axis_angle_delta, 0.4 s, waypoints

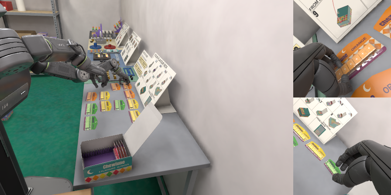R 462 101 262, 6 3 -100, 91 41 7, 13, tips 13 26 105, 20 52 105, 5 52 105, -8 34 55, -18 33 50. L 508 664 -1, 0 0 -100, -97 -24 0, 8, tips 15 -24 90, 15 -52 91, 5 -38 53, -9 -35 48, -18 -35 43. Base. Camera 672 -673 643, 1 87 -49, 100 2 6

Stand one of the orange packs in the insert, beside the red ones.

right position: 0.0 0.0 0.0; gripper: 1.3; thumb: 0.0 0.0 0.0; index: 0.0 -0.1 0.0; middle: 0.0 0.0 0.0; ring: 0.0 0.0 0.0; little: 0.0 0.0 0.0
left position: -0.2 -1.7 5.2; rotation: 0.21 -0.97 0.07 0.5; gripper: 0.0; thumb: 0.1 -0.7 -0.3; index: 0.2 0.8 -0.4; middle: 0.0 0.0 0.1; ring: 0.0 0.0 0.0; little: 0.0 0.0 0.0
base: 0.0 0.0 0.0
